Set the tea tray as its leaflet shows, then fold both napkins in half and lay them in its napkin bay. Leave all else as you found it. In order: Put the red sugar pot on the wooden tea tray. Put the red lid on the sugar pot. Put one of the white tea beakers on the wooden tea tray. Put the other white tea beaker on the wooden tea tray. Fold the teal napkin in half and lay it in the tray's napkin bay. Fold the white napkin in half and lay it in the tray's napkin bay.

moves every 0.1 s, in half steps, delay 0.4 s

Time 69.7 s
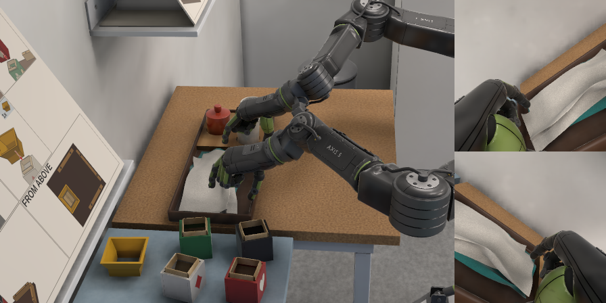C531 R499723618470595502406470515050t515503624i515591625m506543573r490541563l478540558e577677680 L493724575472595508594529485049t515497624i515409625m506456573r490459563l479461559e570685501

R577446498l501499500 L575446484500500494500
R579450496499500496500 L577450483499500496500e533476471
R573458496500500494500 L570456485499500496500e528478478
R553468498 L554468490499500496500e520486485
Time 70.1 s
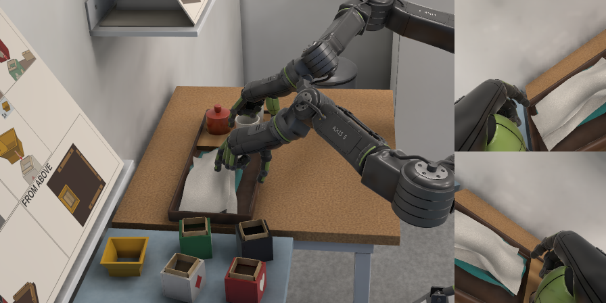C531 R506711618475597500404475516051t515502624i515592625m506543574r490541566l478540559e579670682 L500712573476597508596525485051t515498624i515408625m506456574r490459566l479461560e573680499

R536478499499500497500 L535478495e514490490
R519490500 L517488499499500497500
hold
hold
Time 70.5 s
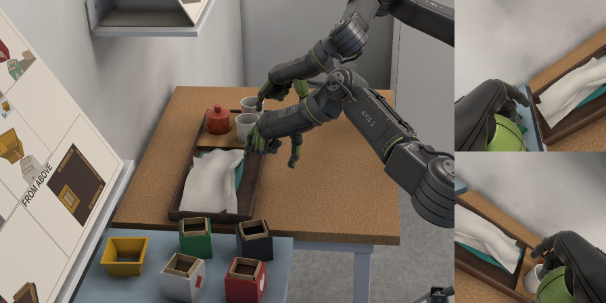C531 R521702617478597500404478516051t515502624i515592625m506543574r490541566l479539559e583663685 L514703569479597507596522485051t515498624i515408625m506456574r490460566l479461560e579677493

L502496501
hold
hold
hold
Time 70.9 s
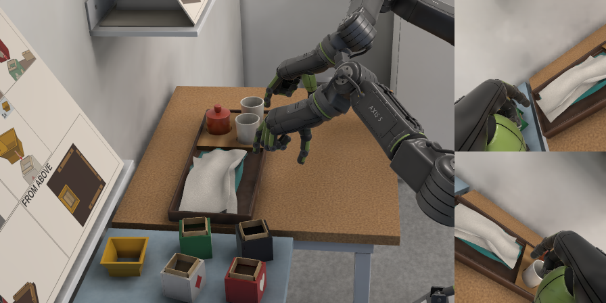C531 R523701616478598500404479516051t515502624i515592625m506543574r490541566l479539559e584663686 L516702569480598507597521484051t515498624i515408625m506456574r490460566l479461560e580676492

hold
hold
hold
hold
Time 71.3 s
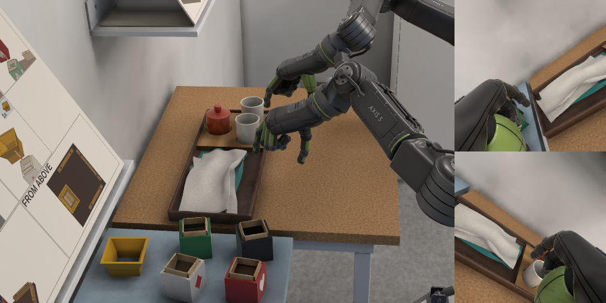C531 R523701616478598500404479516051t515502624i515592625m506543574r490541566l479539559e584663686 L516702569480598507597521484051t515498624i515408625m506456574r490460566l479461560e580676492

hold
hold
hold
hold
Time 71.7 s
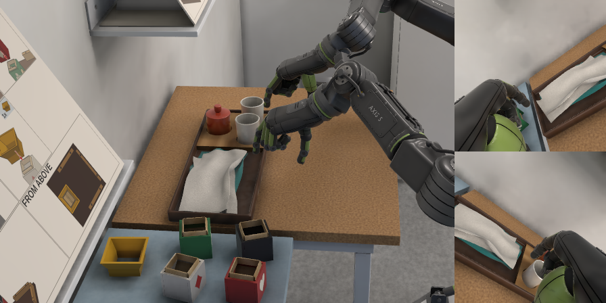C531 R523701616478598500404479516051t515502624i515592625m506543574r490541566l479539559e584663686 L516702569480598507597521484051t515498624i515408625m506456574r490460566l479461560e580676492

done
